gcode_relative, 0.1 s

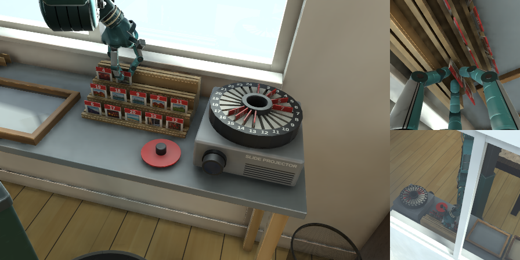R 377 294 117, 0 0 -100, -87 49 -1, 21, tips 0 -19 153, 16 9 153, -16 9 153. Base. Camera -99 -412 591, 59 50 -63, 69 -72 7

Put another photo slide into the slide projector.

G91 G1 X0.0 Y0.0 Z0.0 A0.0 B0.0 C0.0 S17.5
M100 (thumb) 0.0 2.9 0.0
M100 (index) -2.4 -2.2 -0.1
M100 (middle) 2.8 -1.7 0.6
